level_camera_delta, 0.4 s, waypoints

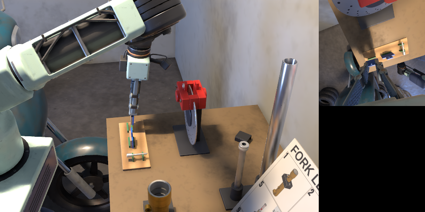R -86 712 956, -13 99 -1, 6 0 -100, 23. Base. Camera 810, -1 60 80, 100 1 0

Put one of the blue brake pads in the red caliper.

R522442486497585491477 B500500500
